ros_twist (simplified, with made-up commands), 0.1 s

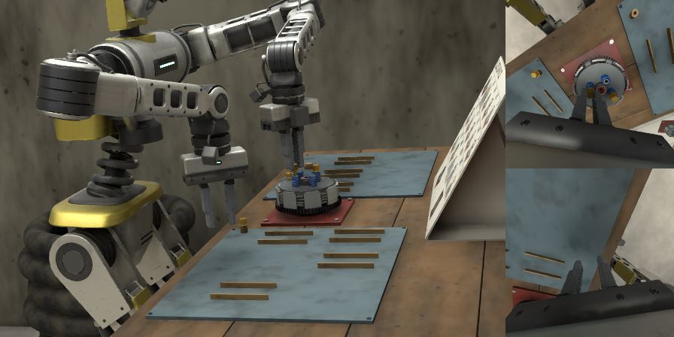R 284 -241 62, 0 0 -100, -86 -51 0, 28. L 365 -14 108, 0 0 -100, 66 75 0, 12. Base. Camera 801 -1585 471, -31 93 -22, 95 29 -10

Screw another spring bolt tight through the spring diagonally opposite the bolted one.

right_twist: {linear: {x: 0.000, y: 0.000, z: 0.000}, angular: {x: 0.00, y: 0.00, z: 0.00}}
right_gripper: {position: 0.028}
left_twist: {linear: {x: 0.000, y: 0.000, z: -0.018}, angular: {x: 0.00, y: 0.00, z: 0.00}}
left_gripper: {position: 0.008}
cmd_vel: {linear: {x: 0.000, y: 0.000}, angular: {z: 0.00}}
